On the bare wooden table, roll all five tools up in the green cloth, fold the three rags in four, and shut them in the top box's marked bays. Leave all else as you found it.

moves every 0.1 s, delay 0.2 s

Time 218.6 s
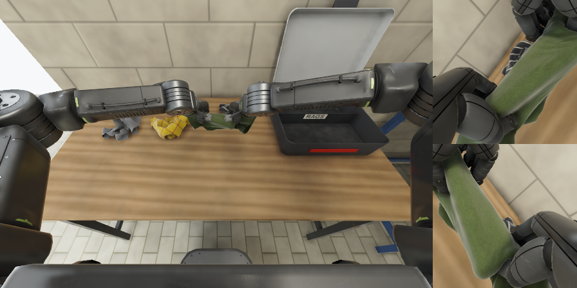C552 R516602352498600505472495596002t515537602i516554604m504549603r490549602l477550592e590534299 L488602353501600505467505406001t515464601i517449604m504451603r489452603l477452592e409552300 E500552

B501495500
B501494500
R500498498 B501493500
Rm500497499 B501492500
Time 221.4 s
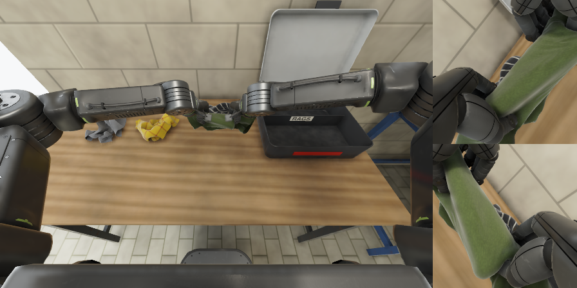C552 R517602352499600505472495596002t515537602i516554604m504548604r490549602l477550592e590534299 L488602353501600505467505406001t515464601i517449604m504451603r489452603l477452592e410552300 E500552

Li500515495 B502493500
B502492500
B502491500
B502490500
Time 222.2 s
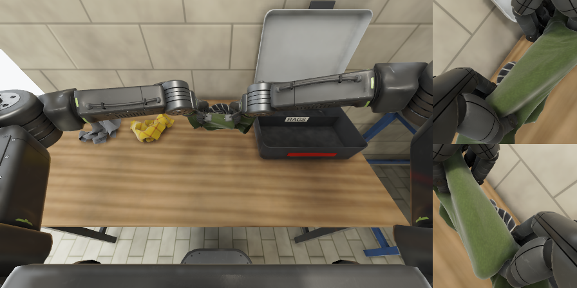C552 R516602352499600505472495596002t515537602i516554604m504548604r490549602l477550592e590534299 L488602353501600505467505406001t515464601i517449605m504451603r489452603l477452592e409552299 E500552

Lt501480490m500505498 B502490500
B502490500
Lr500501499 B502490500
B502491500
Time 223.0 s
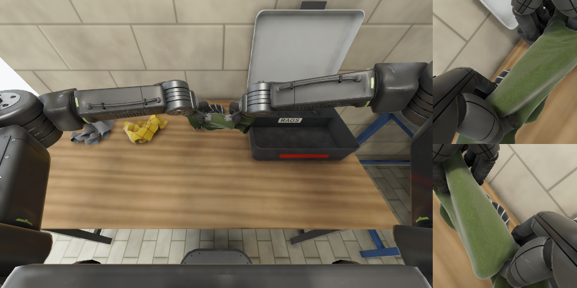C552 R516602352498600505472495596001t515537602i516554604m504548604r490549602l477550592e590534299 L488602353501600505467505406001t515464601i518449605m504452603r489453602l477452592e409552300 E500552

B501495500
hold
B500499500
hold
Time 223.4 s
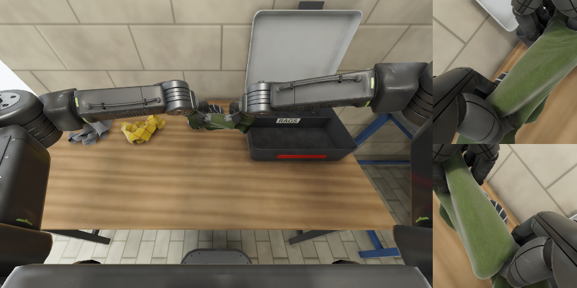C552 R516602352498600505472495596001t515537602i516554604m504548604r490549602l477550592e590534299 L488602353501600505467505406001t515464601i518449605m504452603r489453602l477452592e409552300 E500552

B500499500
B501498500
B501496500
B501495500
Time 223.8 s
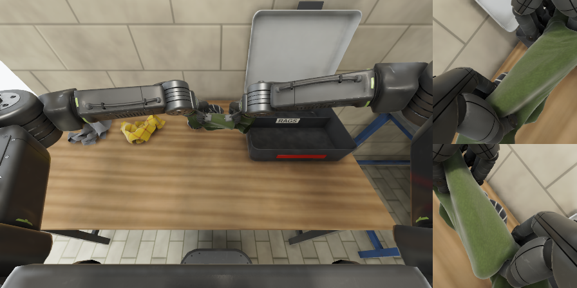C552 R516602352499600505472495596001t515537602i516554604m504548604r490549602l477550592e590534299 L488602353501600505467505406001t515464601i518449605m504452603r489453602l477452592e409552300 E500552

R501499499 B501494500
B501493500
B502492500
B502492500
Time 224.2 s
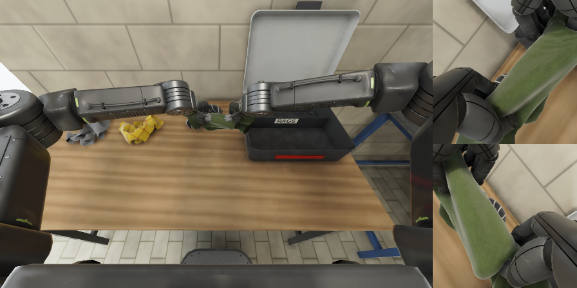C552 R516602352498600505472495596001t515537602i516554604m504548604r490549602l477550592e590534299 L488602353501600505467505406001t515464601i518449605m504452603r489453602l477452592e409552299 E500552

B502491500
B502490500
B502490500
B502490500
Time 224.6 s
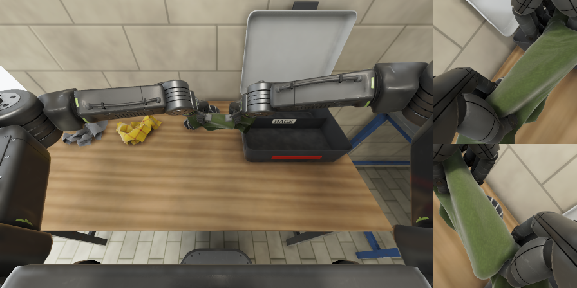C552 R516602352499600505472495596001t515537602i516554604m504548604r490549602l477550592e590534299 L488602353501600505467505406001t515464601i518449605m504452603r489453602l477452592e409552299 E500552

B502489500
B502489501
B502490500
B502490500
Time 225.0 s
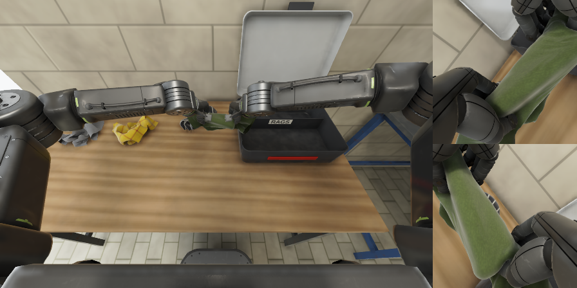C552 R516602352499600505472495596001t515537602i516554604m504548604r490549602l477550592e590534299 L488602353501600505467505406001t515464601i518449605m504452603r489453602l477452592e409552300 E500552

B502491500
B502491500
B502492500
B501493500
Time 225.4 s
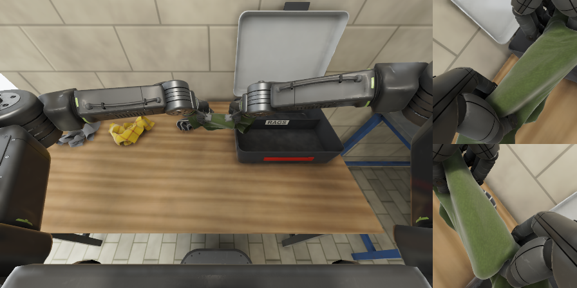C552 R516602352498600505472495596001t515537602i516554604m504548604r490549602l477550592e590534299 L488602353501600505467505406001t515464601i518449605m504452603r489453602l477452592e409552300 E500552

B501495500
B501496500
B501496500
hold
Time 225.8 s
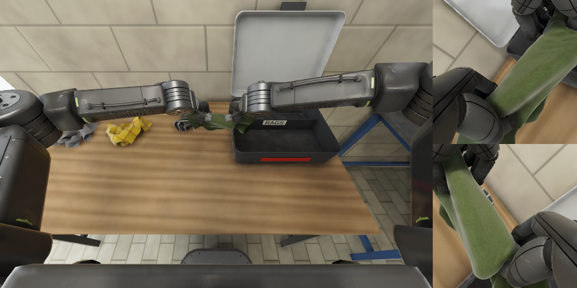C552 R516602352498600505472495596001t515537602i516554604m504548604r490549602l477550592e590534299 L488602353501600505467505406001t515464601i518449605m504452603r489453602l477452592e409552299 E500552

B500498500
B501494500
B504483500
B507469500
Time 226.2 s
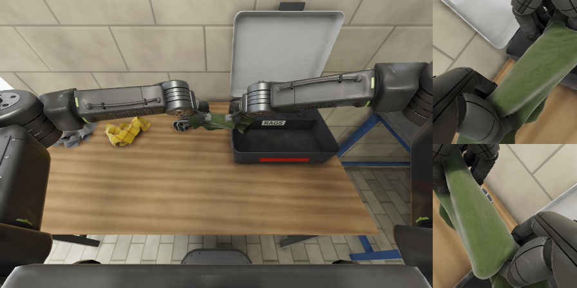C552 R516602352498600505472495596001t515537602i516554604m504548604r490549602l477550592e590534299 L488602353501600505467505406001t515464601i518449605m504452603r489453602l477452592e409552299 E500552

B509456500
B511447500
R504499499 B512441500
B512440500
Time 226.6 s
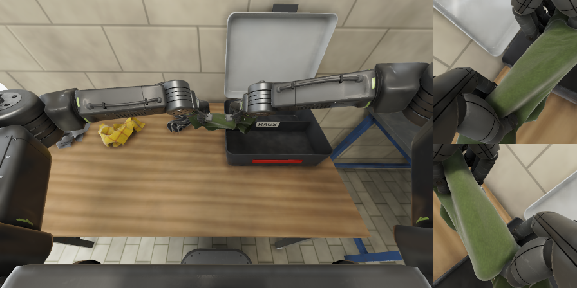C552 R518602352499600505472495596001t515537602i516554604m504548604r490549602l477550592e593534299 L489602353502600505467505406001t515464601i518449605m504452603r489453602l477452592e412552300 E500552

B512442501
B511448500
B509456500
B506467500
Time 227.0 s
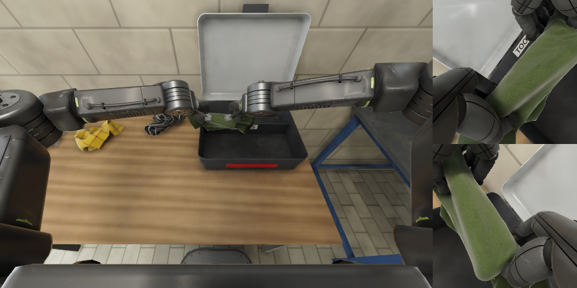C552 R516602352498600505472495596001t515537602i516554604m504548604r490549602l477550592e589534299 L488602353501600505467505406001t515464601i518449605m504452603r489453602l477452592e408552299 E500552

B504481500
hold
hold
hold
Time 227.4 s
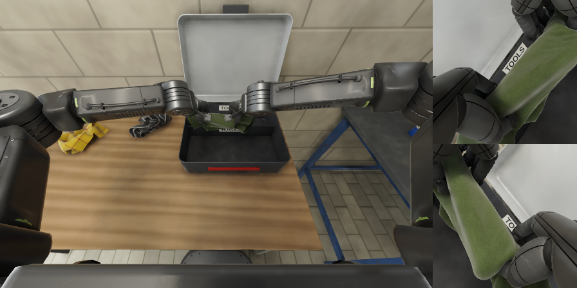C552 R515602352498600505472495596001t515537602i516554604m504548604r490549602l477550592e588534299 L487602353501600505467505406001t515464601i518449605m504452603r489453602l477452592e407552299 E500552

hold
hold
hold
hold
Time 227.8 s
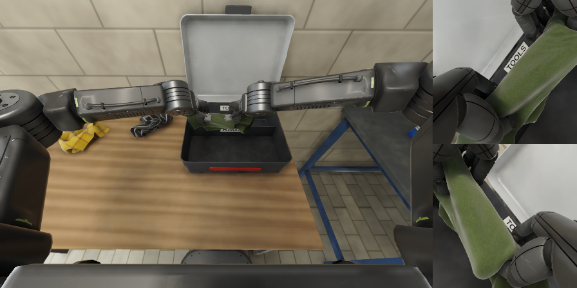C552 R517602352499600505472495596001t515537602i516554604m504548604r490549602l477550592e591534299 L488602353502600505467505406001t515464601i518449605m504452603r489453602l477452592e410552300 E500552

hold
hold
hold
hold
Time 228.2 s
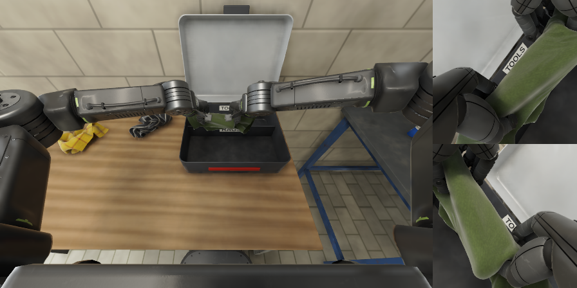C552 R516602352498600505472495596001t515537602i516554604m504548604r490549602l477550592e590534299 L488602353501600505467505406001t515464601i518449605m504452603r489453602l477452592e409552299 E500552

hold
hold
hold
hold
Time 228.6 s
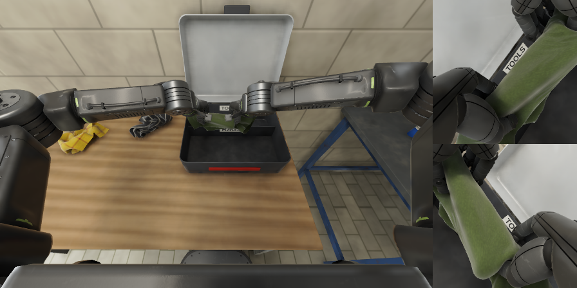C552 R516602352498600505472495596001t515537602i516554604m504548604r490549602l477550592e590534299 L488602353501600505467505406001t515464601i518449605m504452603r489453602l477452592e409552300 E500552

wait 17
R500502499e499504501 L500502499e501504501
R500509499e499511501 L500509499e501511501
R500519499e499520501 L500519499e501519501
R500526498e499527501 L500526499e501526501
R500529498e499529501 L500529499e501529501
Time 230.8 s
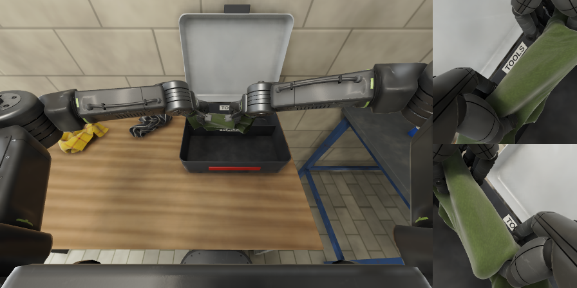C552 R516603352499600505472495596001t515537602i516554604m504548604r490549602l477550592e590534299 L488603353501600505467505406001t515464601i518449605m504452603r489453602l477452592e409551300 E500552

R500526498e499527500 L500526498e501528500
R500518499e499521500 L500518498e501521500
hold
hold
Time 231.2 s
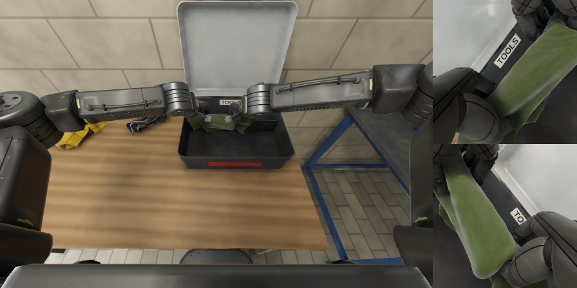C552 R516603352499600505472495596001t515537602i516554604m504548604r490549602l477550592e590534299 L488603353501600505467505406001t515464601i518449605m504452603r489453602l477452592e409551299 E500552

hold
hold
hold
hold
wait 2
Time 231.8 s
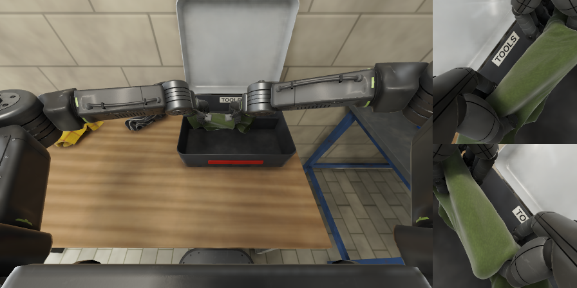C552 R517602352499600505472495596001t515537602i516554604m504548604r490549602l477550592e590534299 L488602353501600505467505406001t515464601i518449605m504452603r489453602l477452592e409552300 E500552

R503500501 L503500501
R506502504 L506502504
R510504509 L510504509
R513506513 L513506513
R515507515 L515506516
R515507517 L515507517
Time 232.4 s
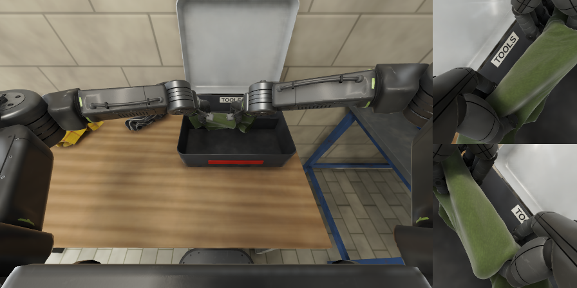C552 R518603354499600505472495596001t515537602i516554604m504548604r490549602l477550592e591535299 L489603355501600505467505406001t515464601i518449605m504452603r489453602l477452592e411552301 E500552

R514506518 L513506517
R512505518 L512505518500501499500
R510504519 L510504519
R508504519501500500500 L508504520
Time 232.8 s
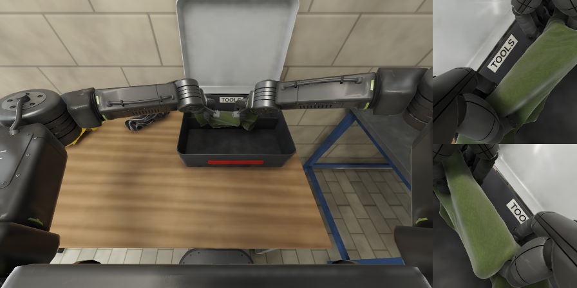C552 R522605359498600505472495596001t515537602i516554604m504548604r490549602l477550592e592537298 L494605360501600505467505406001t515464601i518449605m504452603r489453602l477452592e417554303 E500552

R507503521e492503505 L507503520
R506502521e490502506 L506502521
R506501522 L505502522
R504501523 L504502522
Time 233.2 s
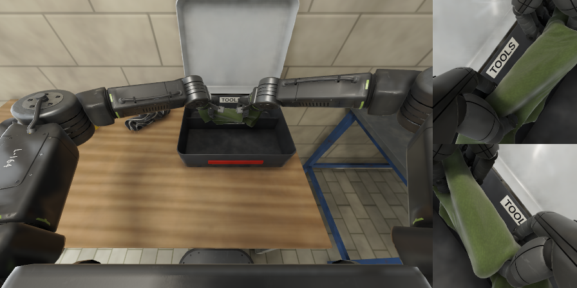C552 R525607366498600505472495596001t515537602i516554604m504548604r490549602l477550592e591539299 L497607367502600504466505406001t515464601i518449605m504452603r489453602l477452592e422555305 E500552

R503502523 L503502522
R502502523 L502502523e521501506
R501503524 L501502524
R500503525 L500503525
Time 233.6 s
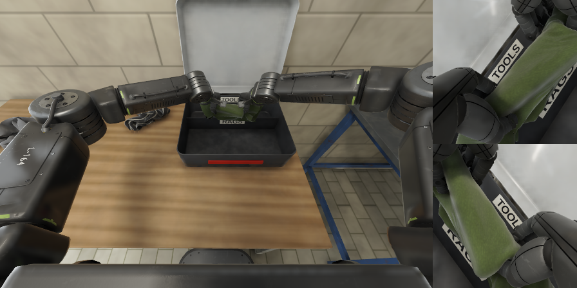C552 R527608374499600505472495596001t515537601i516554604m504548604r490549602l477550592e588539301 L498608374502600504466505406001t515464601i518449605m504452603r489454602l477452592e427556307 E500552

R500504524 L500504523
R500505521 L499505521
R500508516 L500508516
R500513511 L500513511
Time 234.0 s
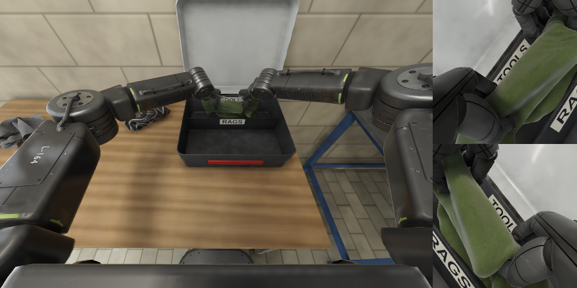C552 R527610382498600505472495596001t515537601i516554604m504548604r490549602l477550592e583542304 L499610383502600504466505406001t515464601i518449605m504452603r489454602l477452592e434557308 E500552

R499517507 L499518507
R499521505 L499521504
R499523503e487515506 L499523503
R500523502 L500523502
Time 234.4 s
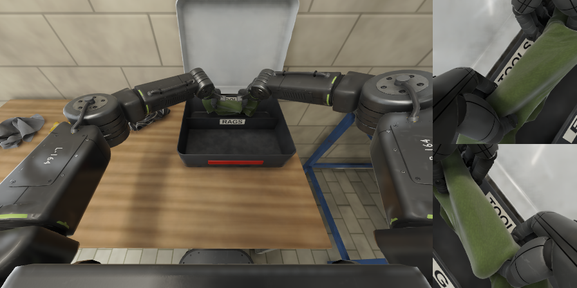C552 R527614387498600505472495596001t515537601i516554604m504548604r490549602l477550592e579546306 L499614388502600504466505406001t515464601i518449605m504452603r489454602l477452592e438560309 E500552

R500519501 L500519501
R500514501 L500514500
hold
L499503499
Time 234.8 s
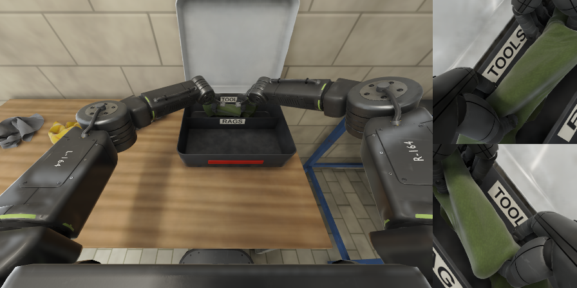C552 R527621388498600505472495596001t515537601i516554604m504548604r490549602l477550592e576550307 L499621389502600505466505406001t515464601i518449605m504452603r489454602l477452592e441564308 E500552

hold
hold
hold
hold
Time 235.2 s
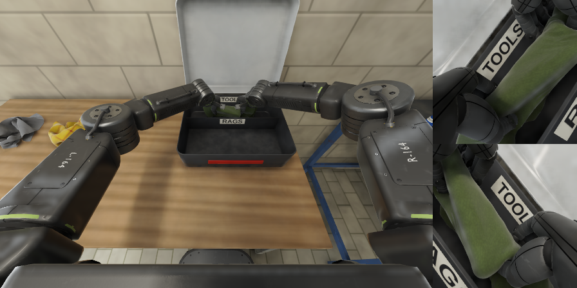C552 R527623389498600505472495596001t515537601i516554604m504548604r490549602l477550592e576551307 L499623390502600505466505406001t515464601i518449605m504452603r489454602l477452592e442565308 E500552

hold
R499499497 L499498497
hold
R499498497
L499498497
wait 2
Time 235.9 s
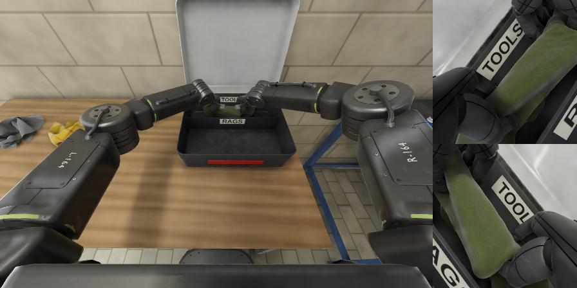C552 R527623388498600505472495596001t515537601i516554604m504548604r490549602l477550592e576551307 L498623389502600505466505406001t515464601i518449605m504452603r489454602l477452592e442565308 E500552

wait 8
R500499498
R500501499 L500500499
R500503500500500500500 L500502500
R500505501 L500504501
R500505502 L499505501500500501500
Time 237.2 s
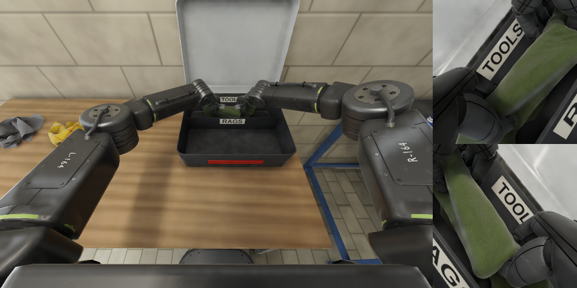C552 R527623388498600505472495596001t515537601i516554604m504548604r490549602l477550592e576551307 L498623389502600505466505406001t515464601i518449605m504452603r489454602l477452592e442565308 E500552

R500505502 L499505502
R500505502 L499505502
R500505501 L499505501
R500506501 L499505501
